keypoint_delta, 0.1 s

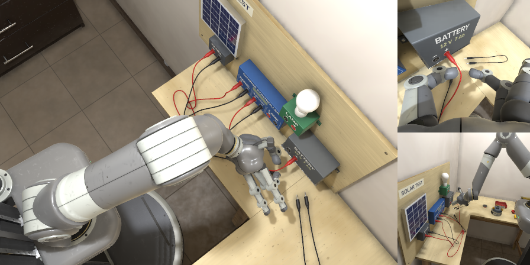R 229 1236 280, 75 63 -19, -11 -17 -98, 22, tips 0 -24 158, 30 125 157, 0 21 160, -30 125 157. Base. Camera 1388, 0 95 30, 100 0 0

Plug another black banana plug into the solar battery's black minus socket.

R481517554500497482496499492t500500500i500500500m500500500 B500500500
